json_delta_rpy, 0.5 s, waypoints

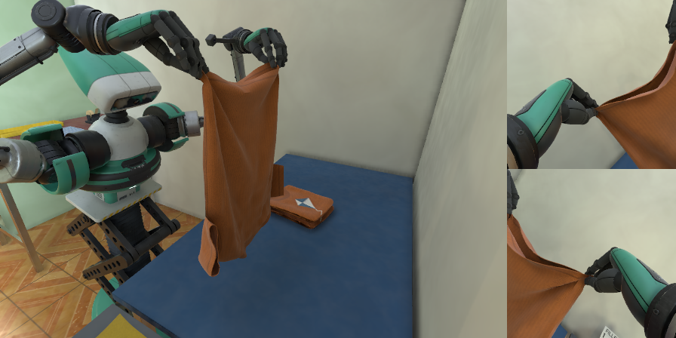R 567 -147 557, 64 30 -70, 63 30 71, 0, tips 16 42 125, 22 54 127, 3 45 125, -12 47 122, -27 49 109. L 566 152 557, 64 -29 -71, -64 30 -71, 0, tips 15 -43 124, 22 -50 125, 5 -50 126, -12 -47 122, -28 -49 109. Base. Camera 886 -510 585, -45 79 -41, 87 50 1

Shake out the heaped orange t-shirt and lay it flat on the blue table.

{"right": {"position": {"x": 0.5, "y": 0.2, "z": -2.0}, "thumb": {"thumb_x": 6.7, "thumb_y": 46.1, "thumb_z": -30.2}, "index": {"index_x": -3.9, "index_y": -29.4, "index_z": -15.4}, "middle": {"middle_x": 2.5, "middle_y": -12.0, "middle_z": -7.5}, "ring": {"ring_x": 0.0, "ring_y": 0.7, "ring_z": 0.0}, "little": {"little_x": 0.4, "little_y": 0.3, "little_z": -0.3}}, "left": {"position": {"x": 1.1, "y": 0.8, "z": -2.2}, "rotation": {"roll": 0.1, "pitch": 0.0, "yaw": -0.5}, "thumb": {"thumb_x": 7.3, "thumb_y": -45.1, "thumb_z": -29.7}, "index": {"index_x": -4.3, "index_y": 26.8, "index_z": -15.4}, "middle": {"middle_x": 0.2, "middle_y": 15.1, "middle_z": -8.8}, "ring": {"ring_x": 0.0, "ring_y": -0.7, "ring_z": -0.1}, "little": {"little_x": 0.1, "little_y": 0.0, "little_z": 0.0}}, "base": {"forward": 0.1, "left": -0.2, "turn_left": 0.0}}
